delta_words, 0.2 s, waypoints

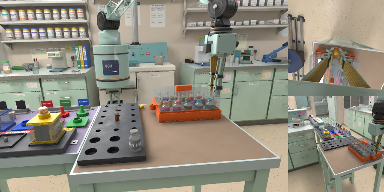R 309 218 773, -1 100 0, 8 0 -100, 16. Base. Camera 306, -1 29 96, 100 3 0

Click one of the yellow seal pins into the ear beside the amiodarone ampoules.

R left 4 down 9 near 1 close 6 B500500500
